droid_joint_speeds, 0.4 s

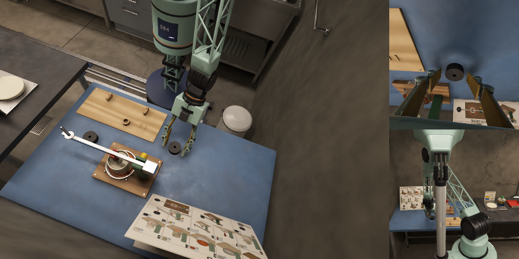R joints -30 55 118 46 -26 -9, 769 306 26, 51 -7 -86, 13 99 0, 84. Torso joints 224. Camera 1091 401 830, -48 -4 -88, -33 94 13

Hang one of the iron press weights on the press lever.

[0.00, 0.00, 0.00, 0.00, 0.00, 0.00, 0.72, 0.000]
